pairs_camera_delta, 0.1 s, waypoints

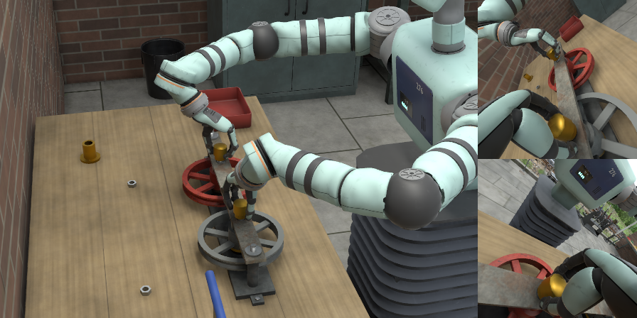R -43 -17 1618, 0 84 54, 95 17 -26, 24, tips 13 20 104, 18 58 106, 3 56 105. L 4 102 1436, 0 85 53, 56 43 -70, 36, tips 13 -15 104, 18 -63 105, 3 -63 105. Base. Camera 970, 0 -85 -53

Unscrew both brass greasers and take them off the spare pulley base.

R: position x=-1 y=+0 z=+0 rotation rx=+0.2 ry=+0.3 rz=+0.4 grip=-16 thumb thumb_x=+2 thumb_y=+22 thumb_z=-8 index index_x=-1 index_y=-19 index_z=-6 middle middle_x=+1 middle_y=-6 middle_z=-2 | L: position x=+0 y=+0 z=+2 rotation rx=+0.2 ry=+35.8 rz=+22.7 grip=+1 thumb thumb_x=+0 thumb_y=+0 thumb_z=+0 index index_x=+0 index_y=-1 index_z=+1 middle middle_x=+0 middle_y=+0 middle_z=+0 | base forward=+0 left=+1 turn_left=+0.0
